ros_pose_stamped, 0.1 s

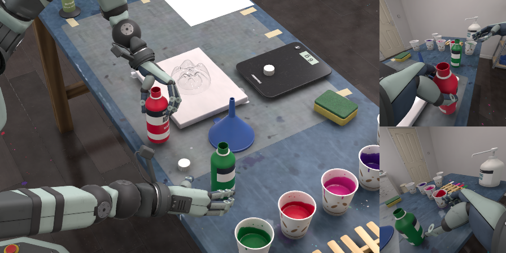R 630 19 143, 20 84 -50, 97 -23 0, 78, tips 13 -6 104, 17 85 106, 4 85 106, -10 85 102. L 443 252 108, 7 -70 -71, -99 -10 0, 45, tips 13 -8 104, 18 -64 105, 3 -67 105, -11 -64 102. Camera 849 -787 1104, -22 69 -69, 96 27 -3
right_pose: {position: {x: 0.6299, y: 0.0185, z: 0.1431}, orientation: {x: -0.678, y: -0.537, z: -0.393, w: 0.312}}
right_gripper: {position: 0.0783}
right_thumb: {thumb_x: 0.0126, thumb_y: -0.0057, thumb_z: 0.1044}
right_index: {index_x: 0.0174, index_y: 0.0850, index_z: 0.1056}
right_middle: {middle_x: 0.0035, middle_y: 0.0853, middle_z: 0.1056}
right_ring: {ring_x: -0.0105, ring_y: 0.0849, ring_z: 0.1022}
left_pose: {position: {x: 0.4426, y: 0.2518, z: 0.1075}, orientation: {x: 0.687, y: -0.621, z: 0.282, w: 0.252}}
left_gripper: {position: 0.0447}
left_thumb: {thumb_x: 0.0133, thumb_y: -0.0079, thumb_z: 0.1045}
left_index: {index_x: 0.0180, index_y: -0.0637, index_z: 0.1055}
left_middle: {middle_x: 0.0033, middle_y: -0.0667, middle_z: 0.1049}
left_ring: {ring_x: -0.0105, ring_y: -0.0638, ring_z: 0.1022}

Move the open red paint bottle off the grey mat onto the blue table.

right_pose: {position: {x: 0.6292, y: 0.0179, z: 0.1436}, orientation: {x: -0.678, y: -0.537, z: -0.393, w: 0.312}}
right_gripper: {position: 0.0785}
right_thumb: {thumb_x: 0.0124, thumb_y: -0.0058, thumb_z: 0.1044}
right_index: {index_x: 0.0173, index_y: 0.0850, index_z: 0.1057}
right_middle: {middle_x: 0.0035, middle_y: 0.0851, middle_z: 0.1056}
right_ring: {ring_x: -0.0104, ring_y: 0.0851, ring_z: 0.1021}
left_pose: {position: {x: 0.4637, y: 0.2486, z: 0.1354}, orientation: {x: 0.703, y: -0.608, z: 0.282, w: 0.238}}
left_gripper: {position: 0.0297}
left_thumb: {thumb_x: 0.0143, thumb_y: -0.0401, thumb_z: 0.0977}
left_index: {index_x: 0.0167, index_y: -0.0439, index_z: 0.1005}
left_middle: {middle_x: 0.0041, middle_y: -0.0568, middle_z: 0.1029}
left_ring: {ring_x: -0.0106, ring_y: -0.0581, ring_z: 0.1013}
